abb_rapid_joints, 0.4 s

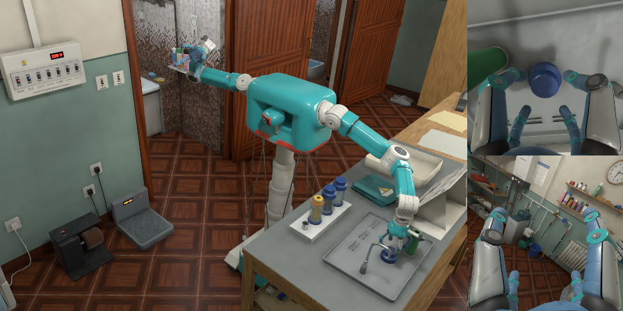R joints 45 82 15 130 -102 63 -32, 413 -291 1446, 90 44 -7, 39 -86 -33, 126, tips 0 -73 123, 72 0 123, 0 72 123, -72 0 123. L joints -13 71 18 69 -108 87 10, 237 744 898, -1 -1 -100, 77 64 -1, 68, tips 0 41 123, 41 0 123, 0 -41 123, -41 0 123. Torso joints 515. Base. Camera 1505 1071 1996, -61 -60 -52, -71 71 2
T_ROB_R: MoveAbsJ [44.9,82.0,15.3,129.8,-102.2,62.8,-32.0], vmax, fine, tool0;
T_ROB_R: g_MoveTo 126.1;
T_ROB_R: Set_thumb [0.0,-72.6,123.2];
T_ROB_R: Set_index [72.4,0.0,123.3];
T_ROB_R: Set_middle [0.0,72.4,123.3];
T_ROB_R: Set_ring [-72.4,0.0,123.3];
T_ROB_L: MoveAbsJ [-13.3,70.6,17.7,69.1,-108.3,87.4,10.0], vmax, fine, tool0;
T_ROB_L: g_MoveTo 68.4;
T_ROB_L: Set_thumb [0.0,41.2,122.8];
T_ROB_L: Set_index [41.0,0.0,122.9];
T_ROB_L: Set_middle [0.0,-40.7,123.1];
T_ROB_L: Set_ring [-40.8,0.0,123.1];
Set_torso [515.3];
Set_base [0.0,0.0,0.0];

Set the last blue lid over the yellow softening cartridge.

T_ROB_R: MoveAbsJ [44.9,82.0,15.3,129.8,-102.3,62.8,-32.0], vmax, fine, tool0;
T_ROB_R: Set_middle [0.0,72.3,123.3];
T_ROB_L: MoveAbsJ [-13.0,69.5,16.4,68.8,-109.1,86.0,10.0], vmax, fine, tool0;
T_ROB_L: g_MoveTo 60.5;
T_ROB_L: Set_thumb [0.0,36.7,122.8];
T_ROB_L: Set_index [36.4,0.0,122.9];
T_ROB_L: Set_middle [0.0,-36.2,123.1];
T_ROB_L: Set_ring [-36.2,0.0,123.1];
Set_base [0.1,0.0,0.0];
